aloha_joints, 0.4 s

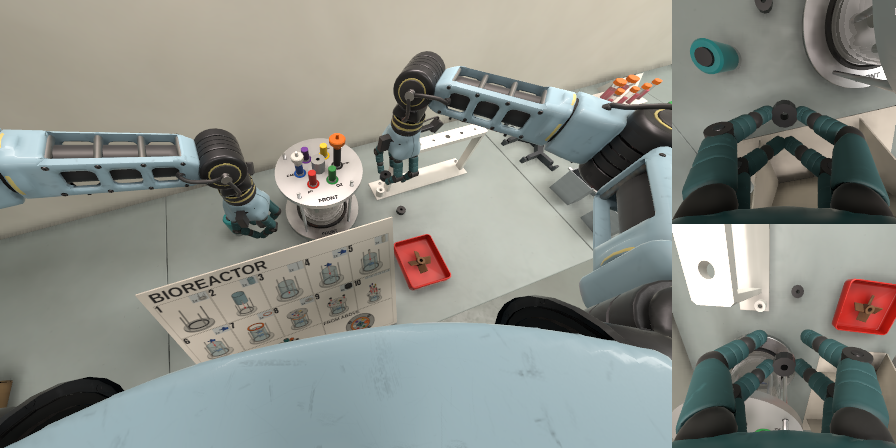R joints 81 50 -86 101 -96 88 37, 482 -211 176, 0 0 -100, -97 -24 0, 34, tips 19 -25 131, 19 25 131, -19 18 131, -19 -18 130. L joints 101 38 -116 115 -91 69 -21, 405 116 138, 0 0 -100, -11 -99 0, 20, tips 19 18 130, 19 -17 131, -19 -5 128, -19 7 128. Torso joints 751. Base. Camera 118 -12 633, 47 -8 -88, -17 -99 0
[1.757, 0.656, -2.028, 1.999, -1.581, 1.196, -0.374, 0.17, 0.019, 0.018, 0.130, 0.019, -0.017, 0.131, -0.019, -0.005, 0.128, -0.019, 0.007, 0.128, 1.411, 0.874, -1.497, 1.759, -1.679, 1.539, 0.640, 0.30, 0.019, -0.025, 0.131, 0.019, 0.025, 0.131, -0.019, 0.018, 0.131, -0.019, -0.018, 0.130, 0.751, 0.000, 0.000, 0.000]

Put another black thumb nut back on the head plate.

[1.856, 0.494, -1.861, 1.906, -1.384, 1.348, -0.725, 0.04, 0.019, 0.008, 0.127, 0.019, 0.000, 0.125, -0.019, 0.001, 0.125, -0.019, 0.000, 0.125, 1.532, 0.454, -1.464, 1.234, -1.634, 1.640, 0.106, 0.30, 0.019, -0.025, 0.131, 0.019, 0.024, 0.130, -0.019, -0.006, 0.120, -0.019, 0.006, 0.120, 0.748, 0.000, 0.000, 0.000]
